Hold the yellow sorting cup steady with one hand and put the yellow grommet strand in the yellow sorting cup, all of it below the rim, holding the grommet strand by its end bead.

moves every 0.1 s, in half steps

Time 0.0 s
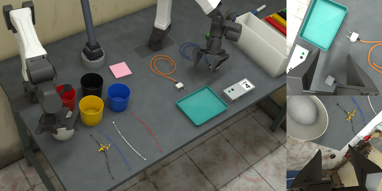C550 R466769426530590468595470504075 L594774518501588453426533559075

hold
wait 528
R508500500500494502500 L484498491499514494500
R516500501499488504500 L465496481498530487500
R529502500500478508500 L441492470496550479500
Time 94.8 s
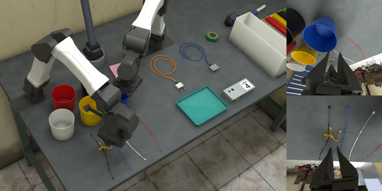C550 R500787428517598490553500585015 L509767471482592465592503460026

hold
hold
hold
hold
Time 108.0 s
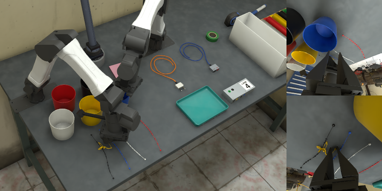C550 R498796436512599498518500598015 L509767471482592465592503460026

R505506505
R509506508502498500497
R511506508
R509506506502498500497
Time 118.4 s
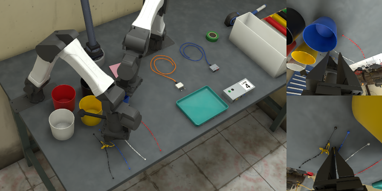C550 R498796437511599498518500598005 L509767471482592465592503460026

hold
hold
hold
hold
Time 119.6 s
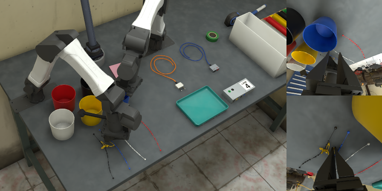C550 R498796437511599498518500598005 L509767471482592465592503460026

hold
hold
hold
hold
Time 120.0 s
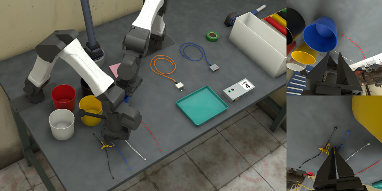C550 R498796437511599498518500598005 L509767471482592465592503460026

hold
hold
hold
hold
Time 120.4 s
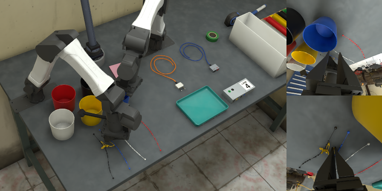C550 R498796437511599498518500598005 L509767471482592465592503460026

hold
hold
hold
hold
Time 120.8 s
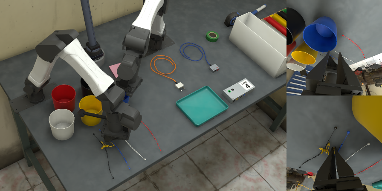C550 R498796437511599498518500598005 L509767471482592465592503460026

hold
hold
hold
hold
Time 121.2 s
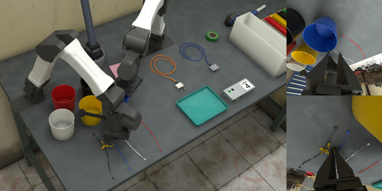C550 R498796437511599498518500598005 L509767471482592465592503460026

hold
hold
hold
hold
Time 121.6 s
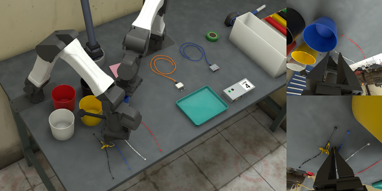C550 R498796437511599498518500598005 L509767471482592465592503460026

hold
hold
hold
hold
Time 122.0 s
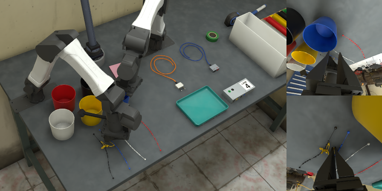C550 R498796437511599498518500598005 L509767471482592465592503460026

hold
hold
hold
hold
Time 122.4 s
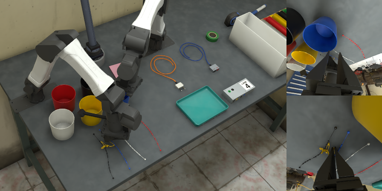C550 R498796437511599498518500598005 L509767471482592465592503460026

hold
hold
hold
hold
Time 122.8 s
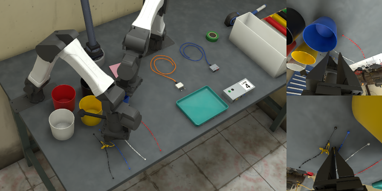C550 R498796437511599498518500598005 L509767471482592465592503460026

hold
hold
hold
hold
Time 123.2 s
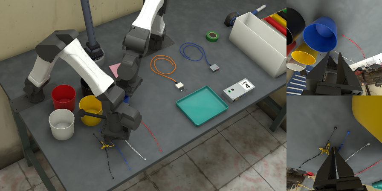C550 R498796437511599498518500598005 L509767471482592465592503460026

hold
hold
R504498499
R501490494
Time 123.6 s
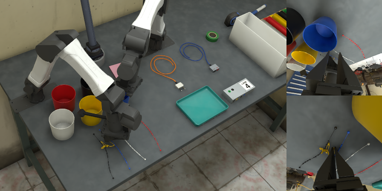C550 R498796437511599498518500598005 L509767471482592465592503460026

R498476491
R495460485499500496500
R490442478494500491500
R487428473491498486500
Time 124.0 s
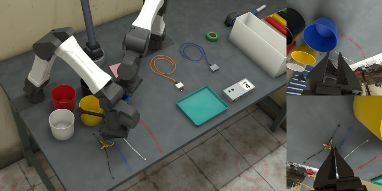C550 R497790435513599497518500598005 L509767471482592465592503460026

R482418476489490485500
R477416481486480487500
R472416488484468489500
R471416494480462488500
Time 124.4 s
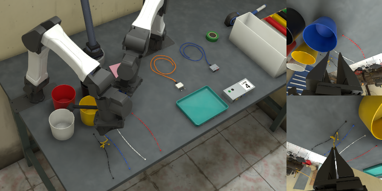C550 R493777431522597491505508600005 L509767471482592465592503460026

R467416500480458490500
R466418507479456492500
R463420513479458494500
R459422520477458493500
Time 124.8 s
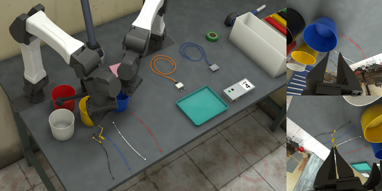C550 R488762432530594485481521596005 L509767471482592465592503460026

R458424524477458493500
R459426531476458495500
R460428537474458497500
R461432543474460497500
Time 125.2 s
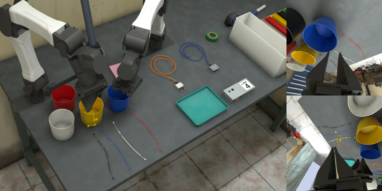C550 R482750437538590480460536584005 L509767471482592465592503460026

R462436547472460496500
R463440552472460498500
R466444556470462498500
R472450560469462500500
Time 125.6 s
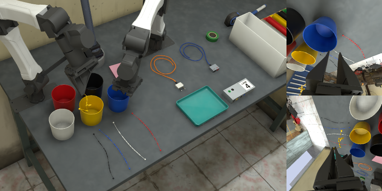C550 R476739445546585475444550566005 L509767471482592465592503460026

R476458567469464500500
R480466567469464502500
R485476564467464502500
R489484555467466502500
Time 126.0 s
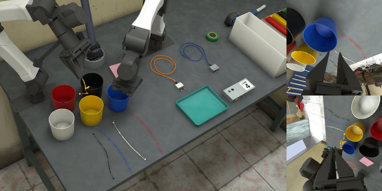C550 R473733457553580470432560541005 L509767471482592465592503460026

R493494544467468503500
R496498532468470506500
R496502520478480506500
hold
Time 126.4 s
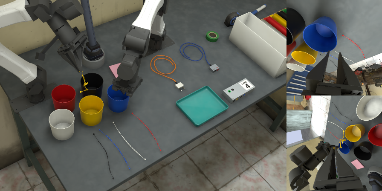C550 R473732462556576467426564520005 L509767471482592465592503460026

hold
hold
hold
hold
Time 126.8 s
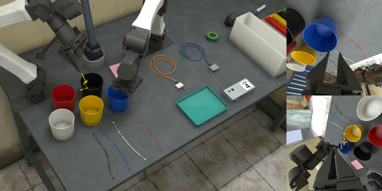C550 R473732462557576467425564519005 L509767471482592465592503460026

hold
hold
hold
hold
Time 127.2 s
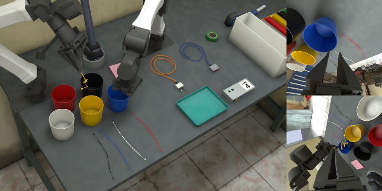C550 R473732462557576467425564519005 L509767471482592465592503460026

hold
hold
hold
hold
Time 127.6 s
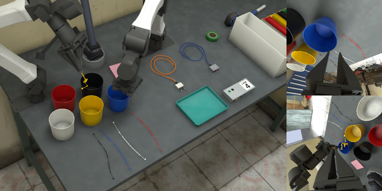C550 R473732462557576467425564519005 L509767471482592465592503460026

hold
hold
hold
hold
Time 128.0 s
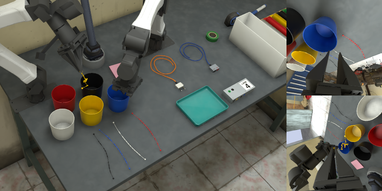C550 R473732462557576467425564519005 L509767471482592465592503460026

hold
hold
hold
hold
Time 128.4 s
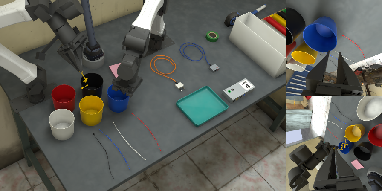C550 R473732462557576467425564519005 L509767471482592465592503460026

hold
hold
hold
hold
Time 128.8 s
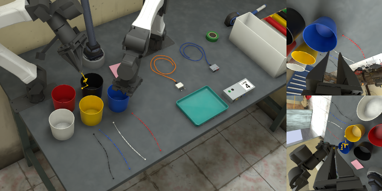C550 R473732462557576467425564519005 L509767471482592465592503460026

hold
hold
hold
hold
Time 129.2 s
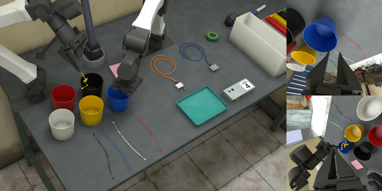C550 R473732462556576467425564519005 L509767471482592465592503460026

hold
hold
hold
hold
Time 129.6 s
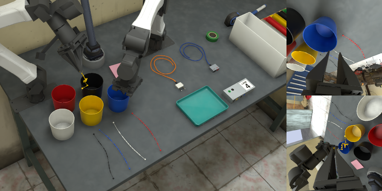C550 R473732462556576467425564519005 L509767471482592465592503460026

hold
hold
hold
hold
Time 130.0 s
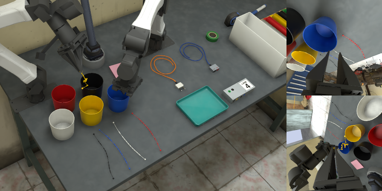C550 R473732462556576467425564519005 L509767471482592465592503460026

hold
hold
hold
hold
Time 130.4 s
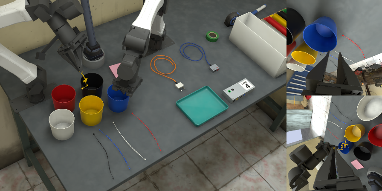C550 R473732462556576467425564519005 L509767471482592465592503460026

hold
hold
hold
hold
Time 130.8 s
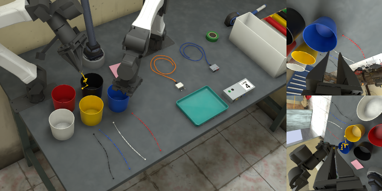C550 R473732462556576467425564519005 L509767471482592465592503460026

hold
hold
hold
hold
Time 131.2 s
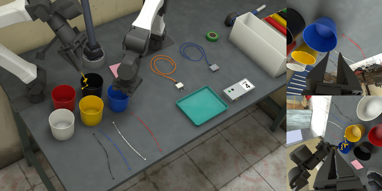C550 R473732462556576467425564519005 L509767471482592465592503460026

hold
hold
hold
hold
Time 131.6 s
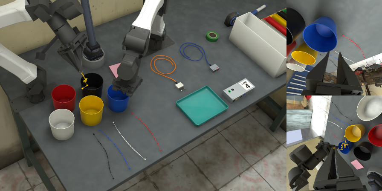C550 R473732462556576467425564519005 L509767471482592465592503460026

hold
hold
hold
hold
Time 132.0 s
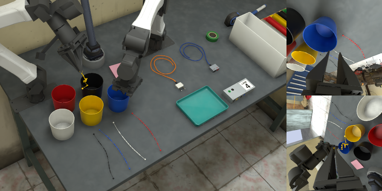C550 R473732462556576467425564519005 L509767471482592465592503460026

hold
hold
hold
hold
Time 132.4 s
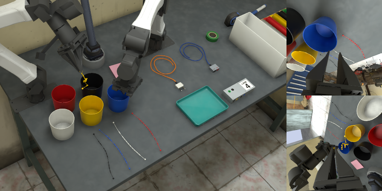C550 R473732462556576467425564519005 L509767471482592465592503460026

hold
hold
hold
hold
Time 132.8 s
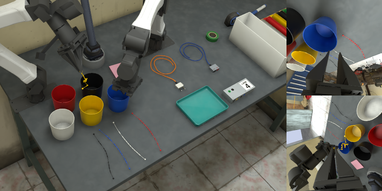C550 R473732462556576467425564519005 L509767471482592465592503460026

hold
hold
hold
hold
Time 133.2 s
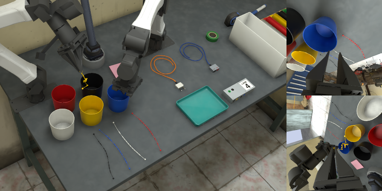C550 R473732462556576467425564519005 L509767471482592465592503460026

hold
hold
hold
hold
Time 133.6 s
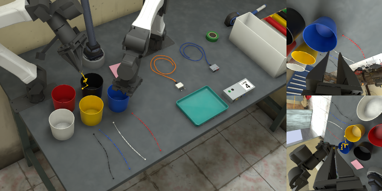C550 R473732462556576467425564519005 L509767471482592465592503460026

hold
hold
hold
hold
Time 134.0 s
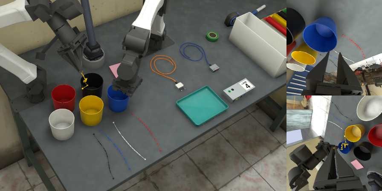C550 R473732462556576467425564519005 L509767471482592465592503460026

hold
hold
hold
hold
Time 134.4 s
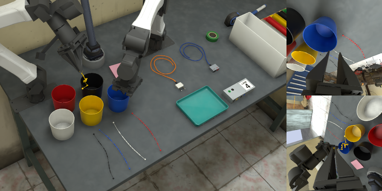C550 R473732462556576467425564519005 L509767471482592465592503460026

hold
hold
hold
hold
